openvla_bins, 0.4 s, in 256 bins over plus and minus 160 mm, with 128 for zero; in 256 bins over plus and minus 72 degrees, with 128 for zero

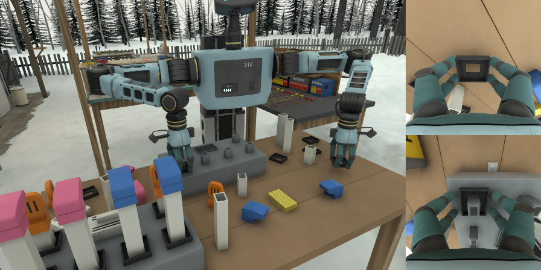R -74 98 793, 4 91 40, -40 -35 84, 62, tips 19 -39 131, 19 39 131, -19 39 131, -19 -39 131. L 506 93 878, 5 92 40, -27 40 -88, 52, tips 19 33 130, 19 -35 131, -19 -35 131, -19 33 131. Base. Camera 505, -4 -92 -40

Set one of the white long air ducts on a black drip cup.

143 107 87 128 131 129 119 128 132 128 128 124 128 128 123 128 128 133 128 54 96 112 129 146 136 84 128 128 128 128 128 128 128 128 128 128 128 128 128 128 128
